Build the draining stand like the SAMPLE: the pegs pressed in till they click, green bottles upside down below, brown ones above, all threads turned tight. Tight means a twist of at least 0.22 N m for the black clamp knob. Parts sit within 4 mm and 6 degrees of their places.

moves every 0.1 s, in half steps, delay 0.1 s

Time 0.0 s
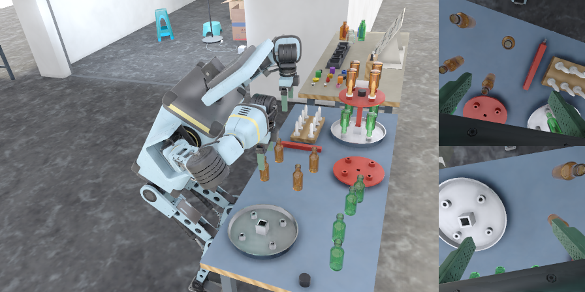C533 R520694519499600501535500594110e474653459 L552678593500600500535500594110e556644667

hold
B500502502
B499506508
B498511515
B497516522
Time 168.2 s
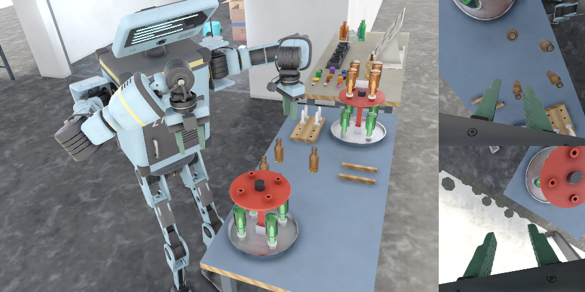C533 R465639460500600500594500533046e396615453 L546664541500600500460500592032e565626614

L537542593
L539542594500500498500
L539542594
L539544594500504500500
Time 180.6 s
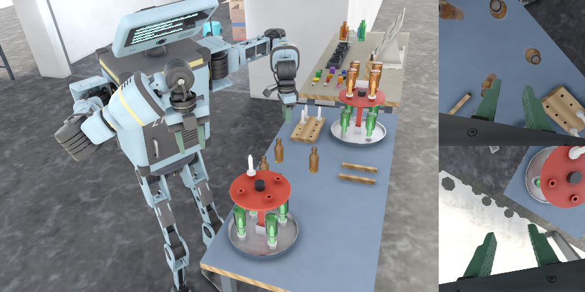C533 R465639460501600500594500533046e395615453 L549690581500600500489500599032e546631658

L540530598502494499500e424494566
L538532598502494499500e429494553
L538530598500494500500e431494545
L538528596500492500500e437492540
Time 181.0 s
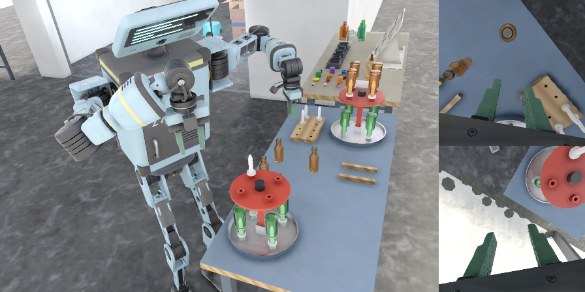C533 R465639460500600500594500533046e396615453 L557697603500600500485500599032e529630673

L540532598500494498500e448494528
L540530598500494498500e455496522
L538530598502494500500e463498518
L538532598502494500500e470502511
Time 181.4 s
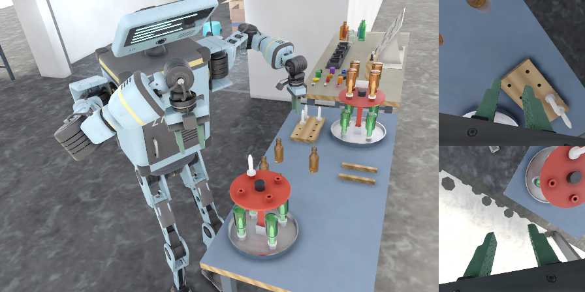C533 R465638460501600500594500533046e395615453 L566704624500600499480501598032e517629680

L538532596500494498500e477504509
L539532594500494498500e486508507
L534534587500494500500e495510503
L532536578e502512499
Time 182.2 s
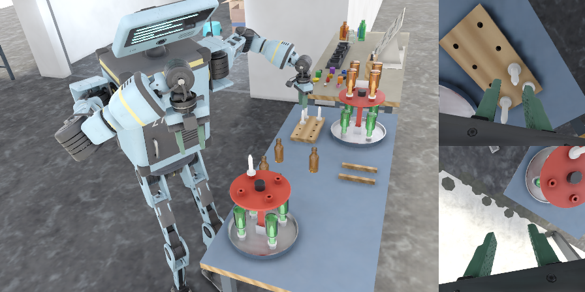C533 R466639460500600500594500533046e396615453 L580719661499600499474500597032e513633681

hold
hold
hold
hold
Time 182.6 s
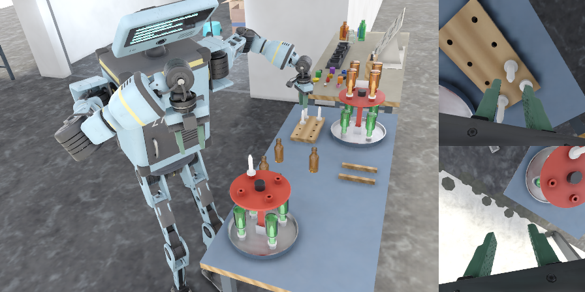C533 R465639460500600500594500533046e396615453 L581719662500600500474500597032e513633681

L499530498
L497558497
L500568498e516526492
L500566500e517530490
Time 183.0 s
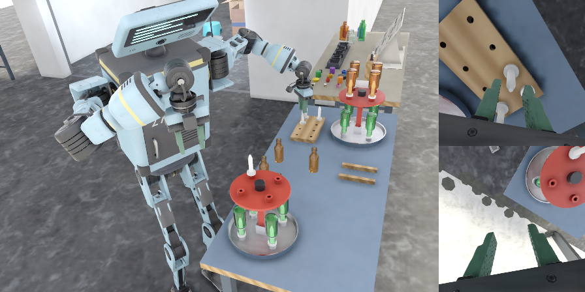C533 R465639460500600500594500533046e396615453 L580728662499600500474500597032e515635680

L500556498500500498500e517524490
L500544500e515518491
L500524500
hold
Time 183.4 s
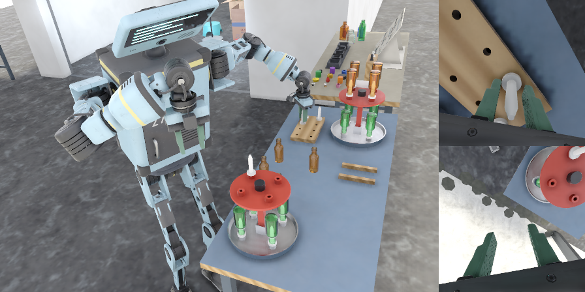C533 R465639460501600500594500533046e396615453 L580739661500600500474500597032e519640678

hold
L500500500500500500468
hold
hold
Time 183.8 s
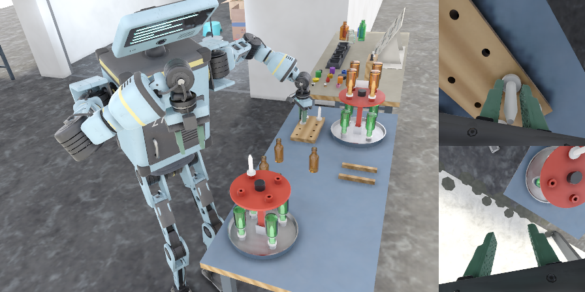C533 R465639460500600500594500533046e396615453 L580739662500600500474500597018e519641678

hold
L500494500
L500466500
L500442500
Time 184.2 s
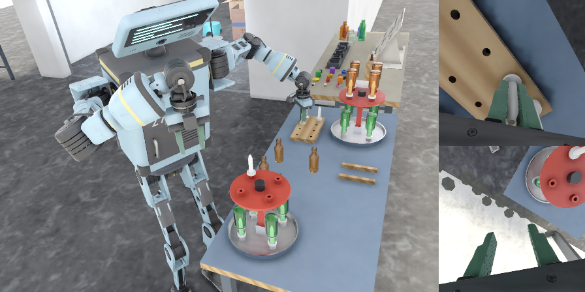C533 R466639460500600500594500533046e396615453 L580738662500600500474500597013e519640678

L498456500
L498484500
Le498506501
hold
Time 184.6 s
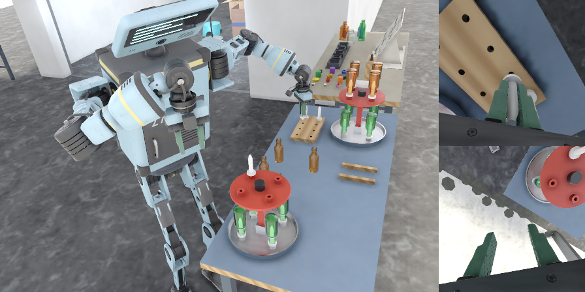C533 R465639460500600500594500533046e396615453 L580730662500600500474500597013e516637680

hold
L497474489500502500500
L493446471500504500500
L483438444500508500500e486476507
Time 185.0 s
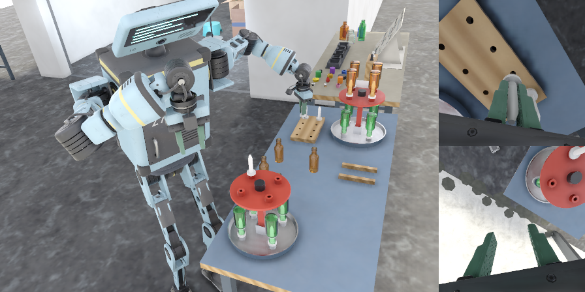C533 R466639460500600500594500533046e396615453 L580727660500600500475500597013e516636680

L475442424500512502500e491482504
L472454411500512502500e502486499
L470464402500510500500e514490493
L469470398500510500500e523494489
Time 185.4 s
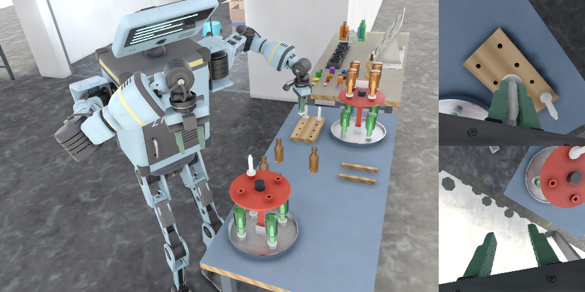C533 R465639460500600500594500533046e396615453 L575715643500600500483500599013e514631681

L471472400500510502500e530498487
L469472398500510502500e537500484
L469472398500512502500e545502478
L469472400498512500500e548504473
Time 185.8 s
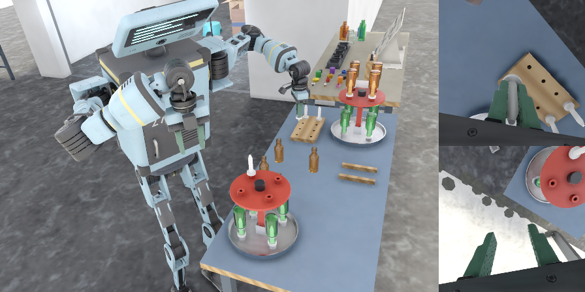C533 R465639460500600500594500533046e396615453 L568708620500600501491500600013e520631678

L469472400498510500500e554506466
L469470400500510502500e562506457
L469472400500510502500e566508448
L471472400500510500500
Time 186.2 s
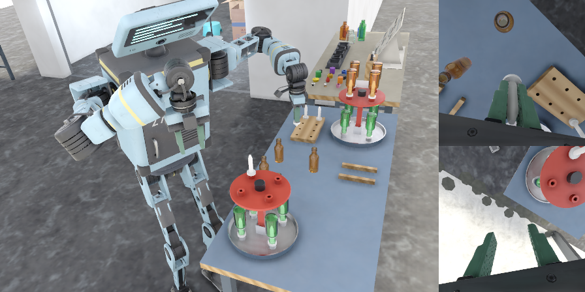C533 R465639460500600500594500533046e396615453 L560701596500600500500500600013e536632667

L469472400500510500500
L467472399500510502500
L469472400500510502500
L469472400498510500500
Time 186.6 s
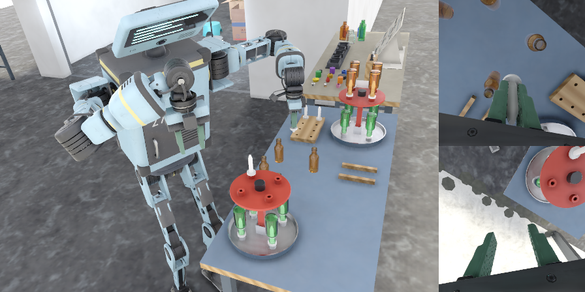C533 R465639460500600500594500533046e396615453 L554696576500600501507499600013e548632655

L469472400498510500500
L469472400500512500500
L469470400500512500500e540486388
L470470402500510502500
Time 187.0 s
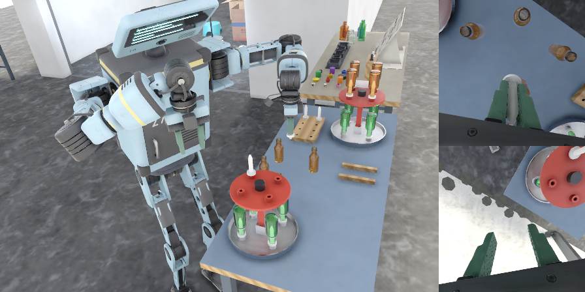C533 R466639460500600500594500533046e396615453 L547689552500600501516499599013e562631626

L469470400498510501500
L467474399500510500500
L469472400500510500500
L469470400498510500500
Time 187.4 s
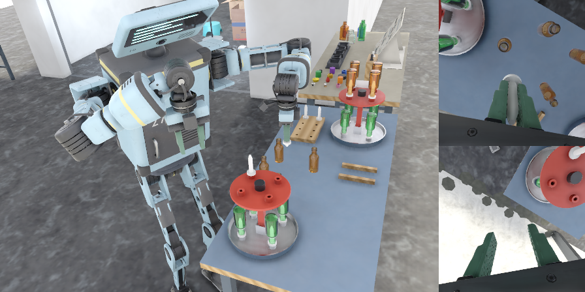C533 R466639460500600500594500533046e396615453 L541683532500600501523499597013e565629608

L469472400498510500500e488480396
L469472400500512500500e480478396
L470474402500512500500
L471478407498510500500
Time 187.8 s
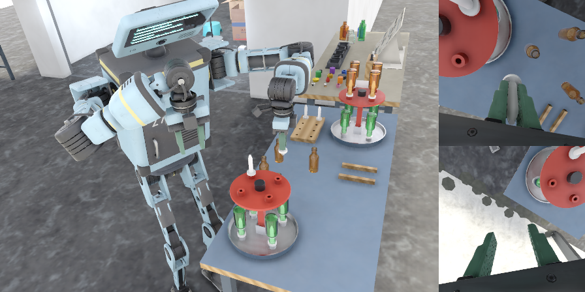C533 R465639460500600500594500533046e396615453 L534677510500600501531499595013e563625584

L472486411498510500500
L476492422498510500500
L480500438498508500500
L488502464
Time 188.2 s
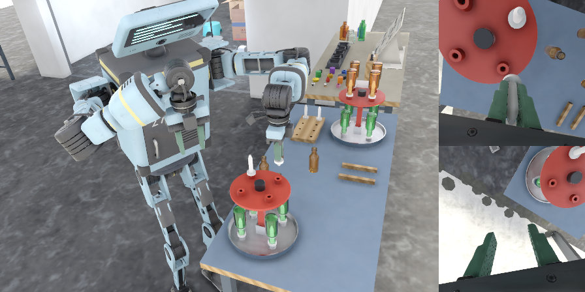C533 R465639460500600500594500533046e396615453 L529674491500600500538500593013e555623565

hold
hold
hold
L501524502
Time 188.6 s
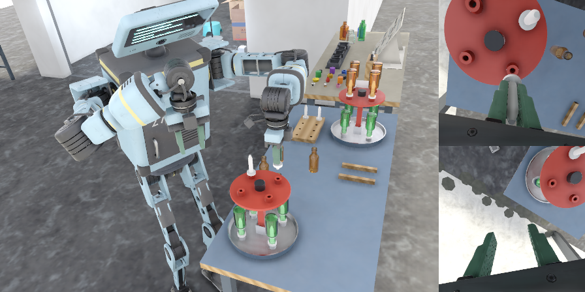C533 R466639460500600500594500533046e396615453 L528674489500600500538500592013e553624561

L501548502
L501548502
L500534500
L500530500
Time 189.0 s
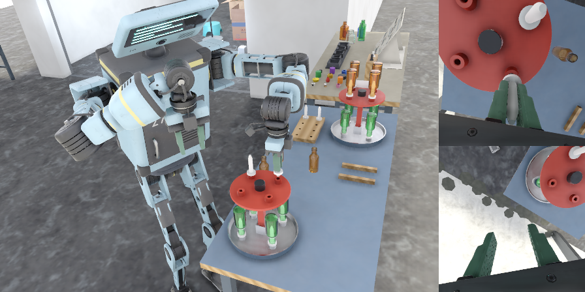C533 R466639460500600500594500533046e396615453 L528682489500600500538500592013e554627561

L500532500
L500536500
L500544502
L498540501
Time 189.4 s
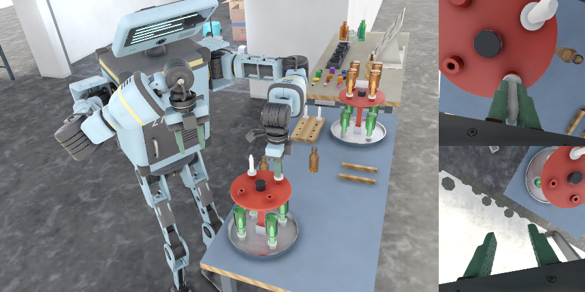C533 R465639460501600500594500533046e396615453 L528688489501600499538500592013e554630561

hold
hold
hold
L496516499
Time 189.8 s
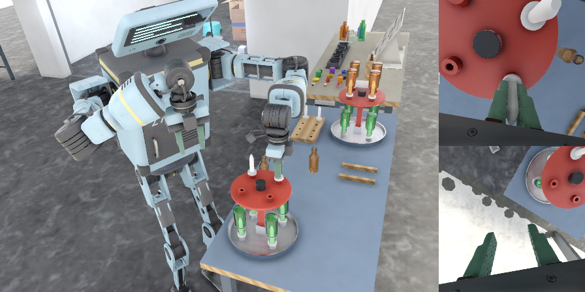C533 R465639460500600500594500533046e396615453 L529688489501600499538500592013e554631561

L496504501502502500519
L498500500
L498500500
hold
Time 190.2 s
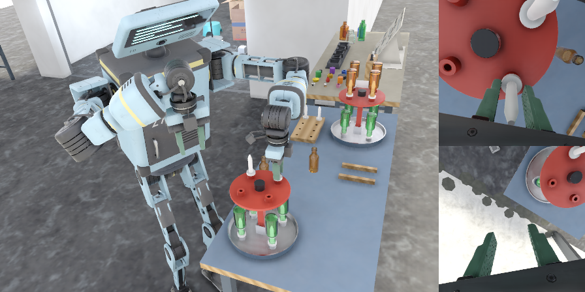C533 R466639460500600500594500533046e396615453 L528688489500600500539499592032e554631561

L500492502
L502468500e500476502
L502436500
L502414507
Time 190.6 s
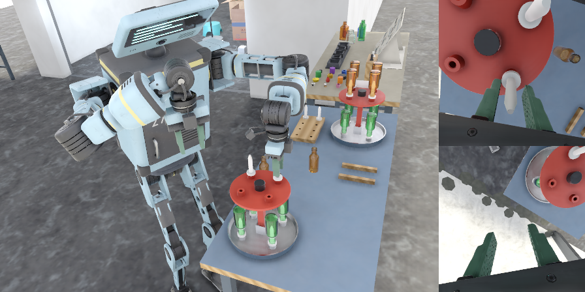C533 R466639460500600500594500533046e396615453 L528683489501600500539500592032e554629561

L505412522
L517438556500498500500
L529472585500494500500
L535502601501488502500
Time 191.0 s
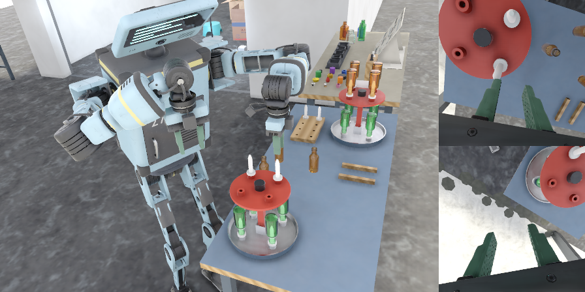C533 R465639460501600500594500533046e396615453 L531667498501600500538500593032e556620567

L534520603501486502500
L533528603502484500500
L531530600500484500500e519512608
L533530601500484500500
